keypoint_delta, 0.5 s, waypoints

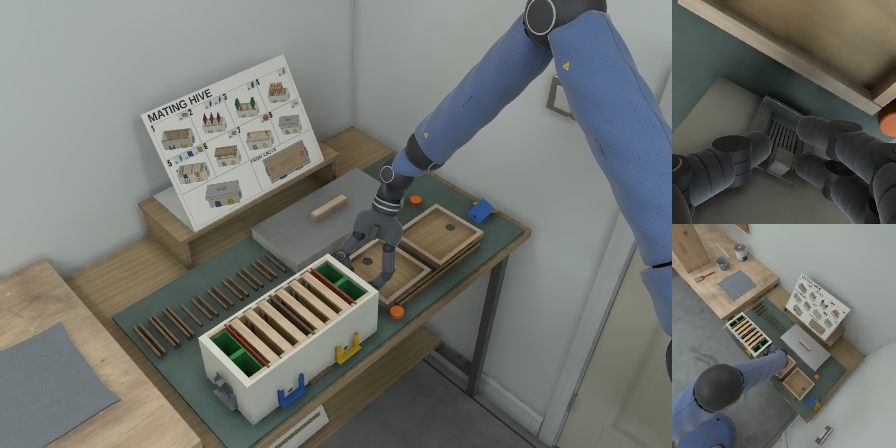R 45 1103 1040, -30 88 -37, 92 16 -36, 18, tips 0 -21 176, 15 19 178, -15 20 178. Base. Camera 1189, -1 66 75, 100 1 0

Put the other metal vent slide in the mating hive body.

R511461510495498501503500497t500500502i500500500m500500500 B500500500
